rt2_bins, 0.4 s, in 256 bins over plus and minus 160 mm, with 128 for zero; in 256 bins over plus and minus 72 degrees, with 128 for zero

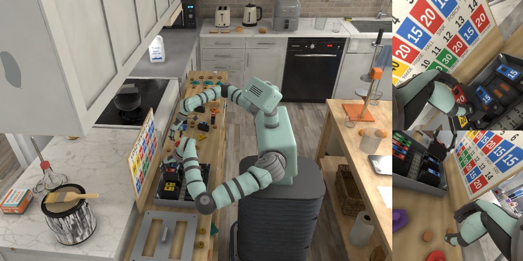R 558 -204 945, 0 1 -100, 70 71 1, 36, tips 12 15 104, 17 64 105, 3 64 105. L 543 109 975, 0 2 -100, -100 3 0, 43, tips 13 -12 105, 17 -67 105, 4 -67 105. Base. Camera 269 1187 2012, 10 -80 -58, -99 -9 -4

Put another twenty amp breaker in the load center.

0 133 39 128 127 129 98 140 128 128 128 128 128 128 128 128 128 128 128 128 128 128 128 166 128 128 128 128 128 128 128 128 128 128 128 128
